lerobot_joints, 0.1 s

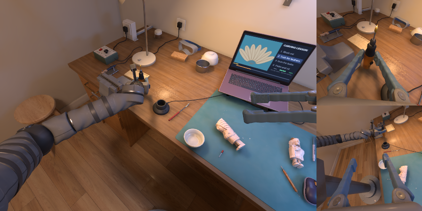R joints 13 42 24 140 -115 113 -36, 370 -213 358, 34 79 -52, 83 -51 -23, 87. L joints 46 28 -64 92 17 -72 -91, 727 143 108, 88 3 -47, 2 -100 -3, 31. Camera 97 6 663, 64 5 -76, 8 -100 0
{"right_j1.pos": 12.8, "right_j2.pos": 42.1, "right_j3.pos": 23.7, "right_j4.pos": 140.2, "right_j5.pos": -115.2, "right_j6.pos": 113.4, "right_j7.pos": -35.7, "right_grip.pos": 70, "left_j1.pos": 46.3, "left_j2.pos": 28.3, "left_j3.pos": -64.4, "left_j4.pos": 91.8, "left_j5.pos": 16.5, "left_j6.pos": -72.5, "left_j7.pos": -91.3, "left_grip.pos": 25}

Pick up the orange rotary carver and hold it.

{"right_j1.pos": 28.9, "right_j2.pos": 46.0, "right_j3.pos": 1.9, "right_j4.pos": 133.0, "right_j5.pos": -121.6, "right_j6.pos": 113.7, "right_j7.pos": -30.6, "right_grip.pos": 63, "left_j1.pos": 47.3, "left_j2.pos": 28.6, "left_j3.pos": -65.3, "left_j4.pos": 100.0, "left_j5.pos": 22.2, "left_j6.pos": -80.4, "left_j7.pos": -95.6, "left_grip.pos": 0}
